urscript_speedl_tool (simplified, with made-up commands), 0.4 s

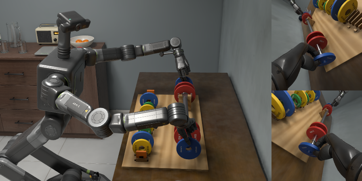R 197 815 1227, 34 94 -3, 9 -1 100, 5, tips 15 37 124, 24 57 126, 6 57 125, -10 42 56, -22 42 51. L 266 816 1900, 33 94 -4, 9 1 100, 5, tips 14 -36 123, 24 -56 125, 7 -57 125, -10 -43 56, -22 -42 51. Base. Camera 951, -1 42 91, 100 3 0

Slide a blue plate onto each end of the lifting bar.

right: speedl(in_tool([0.002, 0.046, -0.003, -0.04, 0.00, -0.04]), a=5)
right: rq_move(255)
right: set_thumb([0.000, 0.000, 0.000])
right: set_index([0.000, 0.000, 0.000])
right: set_middle([0.000, 0.000, 0.000])
right: set_ring([0.000, 0.000, 0.000])
right: set_little([0.000, 0.000, 0.000])
left: speedl(in_tool([-0.001, -0.043, 0.001, 0.04, 0.00, -0.06]), a=5)
left: rq_move(255)
left: set_thumb([0.000, 0.000, 0.000])
left: set_index([0.000, 0.000, 0.000])
left: set_middle([0.000, 0.000, 0.000])
left: set_ring([0.000, 0.000, 0.000])
left: set_little([0.000, 0.000, 0.000])
set_base([0.000, 0.000, 0.000])
